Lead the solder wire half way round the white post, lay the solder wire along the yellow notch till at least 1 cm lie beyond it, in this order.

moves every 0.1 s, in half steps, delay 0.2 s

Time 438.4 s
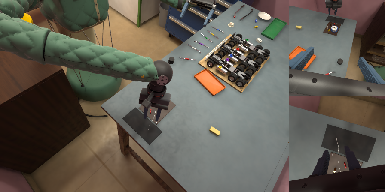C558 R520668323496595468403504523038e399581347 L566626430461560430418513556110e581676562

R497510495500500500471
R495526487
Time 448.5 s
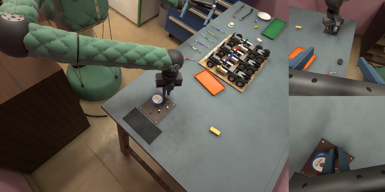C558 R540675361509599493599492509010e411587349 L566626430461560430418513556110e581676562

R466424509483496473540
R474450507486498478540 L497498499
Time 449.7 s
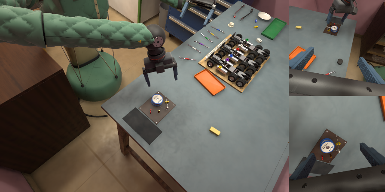C558 R533657363530594481595473515110e395578348 L566625430461560430418513556110e581676562

hold
hold
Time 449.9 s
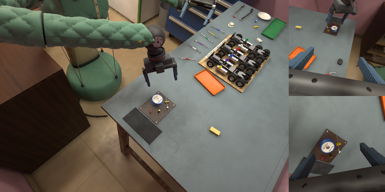C558 R533657363529594481595473515110e395578348 L566626430461560430418513556110e581676562

hold
hold
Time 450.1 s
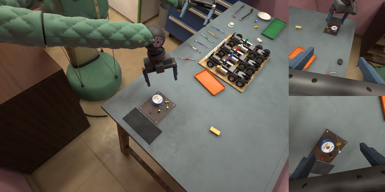C558 R533657363529594481595473515110e395578348 L566625430461560430418513556110e581676562

hold
hold
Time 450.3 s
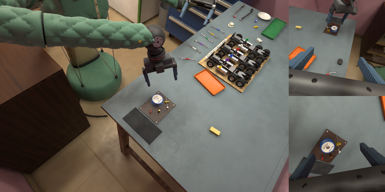C558 R533657363529594481595473515110e395578348 L566625430461560430418513556110e581676562

R498496501
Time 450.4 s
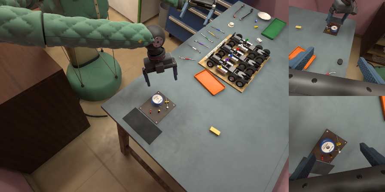C558 R533657363529594481595473515110e395578348 L566625430461560430418513556110e581676562

hold
hold
L498496501
done
